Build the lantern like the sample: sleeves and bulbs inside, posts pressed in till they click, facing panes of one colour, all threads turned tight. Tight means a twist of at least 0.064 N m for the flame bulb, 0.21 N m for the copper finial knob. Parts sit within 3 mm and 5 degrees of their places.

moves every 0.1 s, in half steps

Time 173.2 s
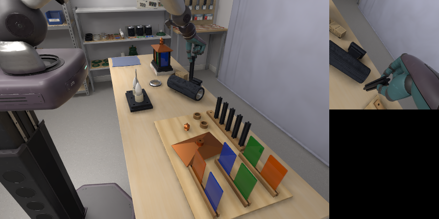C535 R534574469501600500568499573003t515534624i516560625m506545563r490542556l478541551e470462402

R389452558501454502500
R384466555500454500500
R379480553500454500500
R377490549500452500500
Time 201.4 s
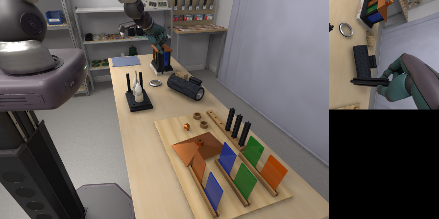C535 R499565467547588492516500599004t515532624i516558626m506545563r490542556l478542551e437445404

R368452522500456500500
R366454521498458501500
R364464517498458501500
R364480516501458502500
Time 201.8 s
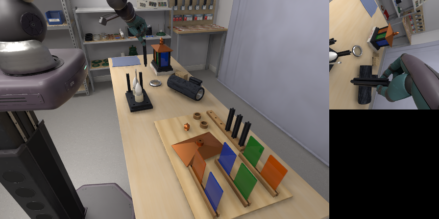C535 R474556472548588505488501599004t515532624i516558626m506545563r490542556l478542551e432439394

R375514512501462502500
R399558508500470500500
R429598503500480500500e522540581
R460626501e535562606
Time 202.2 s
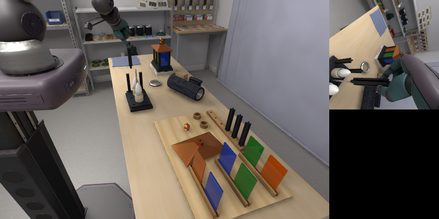C535 R455563474546588514469501595004t515532624i516558626m506545563r490542556l478542551e431440398

R482638498e543580617
R494642496e541596617
R499638496e536604610
R499632496e533608601
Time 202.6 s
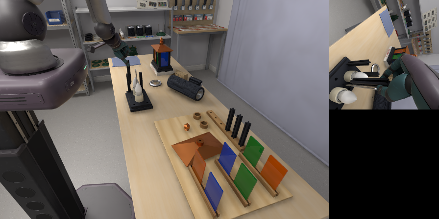C535 R453587474546588515468501595004t515532624i516558626m506545563r490542556l478542551e438455417

R499614496500498500500e526598582
R499586496
R499554496
R499526496
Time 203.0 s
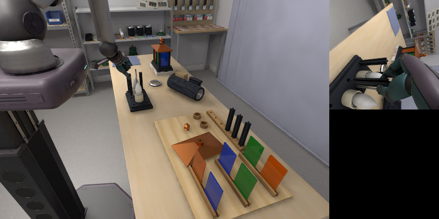C535 R453603474545588515467501594004t515532624i516558626m506545563r490542556l478542551e442469428

R499510498
hold
hold
hold
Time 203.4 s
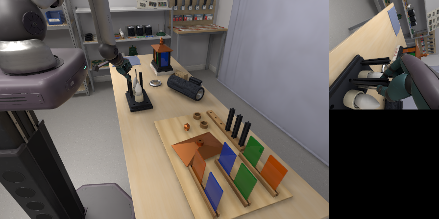C535 R453605474545588515467501594004t515532624i516558626m506545563r490542556l478542551e442470429

hold
R499502496504502501500
R499506496507502502500
R499512496
R499512498
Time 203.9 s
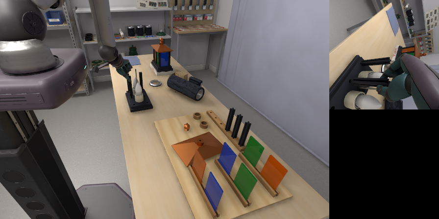C535 R453606474545588517468498595004t515532624i516558626m506545563r490542556l478542551e444472430

R499514498
R499514498t502509497r500501500
R499514498
R499512498
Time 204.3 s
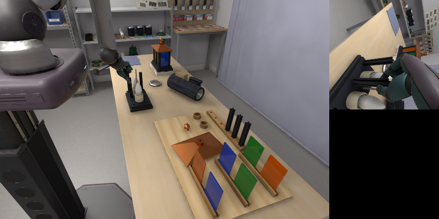C535 R453609474545588517468498595004t516533624i516558626m506545563r490543556l478542551e444475431

R499512496
R499510498
R499506498
R499498498
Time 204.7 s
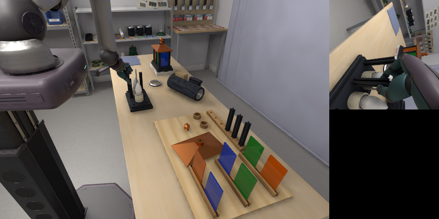C535 R453610474545588518468498595004t515533624i516558626m506545563r490543556l478542551e445476432

hold
hold
hold
hold
hold
